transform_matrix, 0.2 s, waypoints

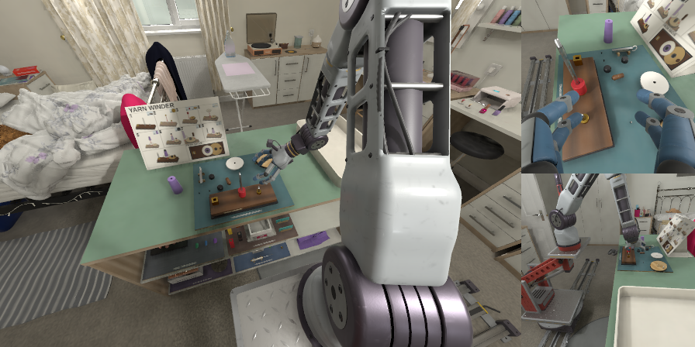R 743 43 908, 20 71 -67, 97 -22 6, 82, tips 18 -49 147, 18 49 147, -18 49 147, -18 -49 147. Base. Head -16 47. Camera 269 168 1420, 65 -18 -74, -27 -96 0
matrix: 0.105 0.973 0.204 0.743 0.665 -0.222 0.713 0.043 0.740 0.060 -0.670 0.908; gripper: 0.082; thumb: 0.018 -0.049 0.147; index: 0.018 0.049 0.147; middle: -0.018 0.049 0.147; ring: -0.018 -0.049 0.147
base: 0.000 0.000 0.000
head: -0.275 0.827

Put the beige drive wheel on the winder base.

matrix: -0.003 0.993 0.116 0.857 0.663 -0.085 0.744 -0.017 0.749 0.080 -0.658 0.882; gripper: 0.126; thumb: 0.018 -0.072 0.148; index: 0.018 0.074 0.147; middle: -0.018 0.074 0.147; ring: -0.018 -0.074 0.147
